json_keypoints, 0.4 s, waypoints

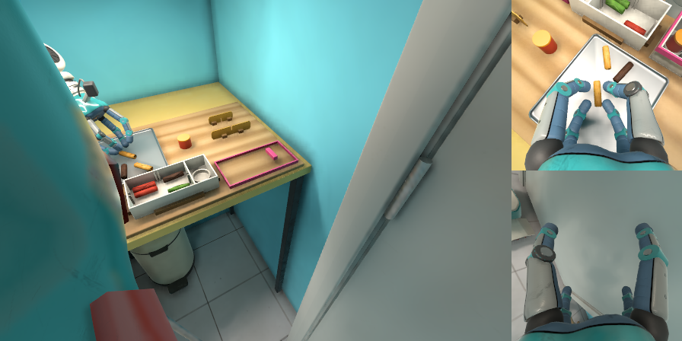R 189 -364 689, 73 16 -66, 38 -91 20, 126, tips 0 -73 123, 72 0 123, 0 72 123, -72 0 123. L 150 610 909, 31 -56 -77, -39 -81 44, 29, tips 0 21 123, 21 0 123, 0 -21 123, -21 0 123. Base. Head 52 43. Camera 127 65 1237, 45 57 -68, 78 -62 0
{"right": {"points": [101.1, -383.6, 768.9, 161.3, -298.3, 674.8, 216.2, -430.6, 703.4], "thumb": [0.0, -72.6, 123.2], "index": [72.4, 0.0, 123.3], "middle": [0.0, 72.4, 123.3], "ring": [-72.4, 0.0, 123.3]}, "left": {"points": [113.2, 677.2, 1000.8, 140.6, 589.8, 919.6, 159.6, 629.4, 898.1], "thumb": [0.0, 21.1, 123.2], "index": [21.0, 0.0, 123.2], "middle": [0.0, -21.2, 122.9], "ring": [-20.9, 0.0, 123.2]}, "base": [0.0, 0.0, 0.000], "head": [0.899, 0.752]}

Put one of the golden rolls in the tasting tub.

{"right": {"middle": [0.0, 72.3, 123.3]}, "left": {"points": [105.8, 675.1, 985.0, 139.5, 589.4, 904.2, 155.3, 630.3, 882.3], "thumb": [0.0, 21.0, 123.4], "index": [21.3, 0.0, 123.3], "middle": [0.0, -20.7, 123.0], "ring": [-20.6, 0.0, 122.6]}, "base": [0.2, 0.0, 0.000], "head": [0.897, 0.750]}
